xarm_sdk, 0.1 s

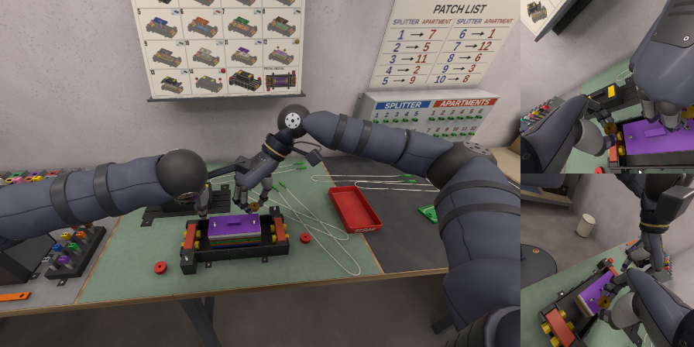R 475 -144 128, 0 0 -100, -11 99 0, 17, tips 15 30 124, 24 63 125, 6 62 125, -10 43 56, -22 42 51. L 505 -18 128, 0 0 -100, -100 -5 0, 16, tips 15 -31 124, 24 -62 125, 6 -61 125, -10 -42 56, -22 -42 51. Base. Head -20 39. Camera 130 -32 519, 73 -27 -63, -35 -94 0
right.set_servo_cartesian([475.2, -144.2, 128.1, 179.7, 0.0, -173.7])
right.set_gripper_position(151)
right.move_thumb(14.6, 30.2, 124.3)
right.move_index(23.5, 62.5, 125.3)
right.move_middle(5.9, 62.1, 125.0)
right.move_ring(-9.9, 43.0, 55.8)
right.move_little(-21.9, 42.3, 50.9)
left.set_servo_cartesian([505.1, -18.4, 127.8, 180.0, 0.0, -86.9])
left.set_gripper_position(142)
left.move_thumb(15.1, -30.8, 124.0)
left.move_index(23.8, -62.5, 125.5)
left.move_middle(6.4, -61.2, 124.9)
left.move_ring(-10.4, -41.9, 56.0)
left.move_little(-22.1, -42.2, 50.9)
base.move(0.0, 0.0, 0.0)
head.move(-20.4, 38.7)

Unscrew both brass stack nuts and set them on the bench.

right.set_servo_cartesian([503.9, -150.7, 126.9, 179.7, 0.0, -191.2])
right.set_gripper_position(18)
right.move_thumb(16.1, 42.4, 121.1)
right.move_index(22.5, 53.5, 122.3)
right.move_middle(5.8, 58.0, 123.5)
right.move_ring(-10.0, 43.2, 55.7)
right.move_little(-21.6, 42.3, 50.8)
left.set_servo_cartesian([543.3, 29.3, 124.6, 180.0, 0.0, -90.9])
left.set_gripper_position(8)
left.move_thumb(17.4, -47.9, 118.8)
left.move_index(22.2, -51.7, 121.6)
left.move_middle(5.7, -53.5, 121.2)
left.move_ring(-10.6, -42.1, 55.9)
left.move_little(-21.7, -42.2, 50.7)
base.move(-0.1, 0.0, 0.0)
